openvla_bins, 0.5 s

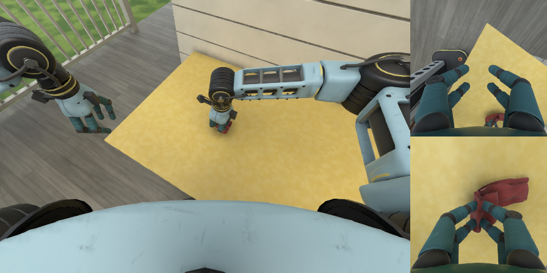R 62 -51 579, 8 35 93, 51 -82 26, 3, tips 19 -7 132, 19 12 132, -19 8 132, -19 -10 132. L -308 -41 444, 0 46 89, 0 -89 46, 32, tips 18 25 131, 19 -24 131, -19 -24 131, -19 24 131. Base. Head 0 62. Camera 1344, 0 -47 -88

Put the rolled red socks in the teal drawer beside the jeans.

130 114 129 93 104 123 0 128 128 128 128 128 128 128 128 128 128 128 128 128 128 128 128 128 128 75 128 128 128 128 128 128 128 128 128 128 128 128 128 128 128 128 128
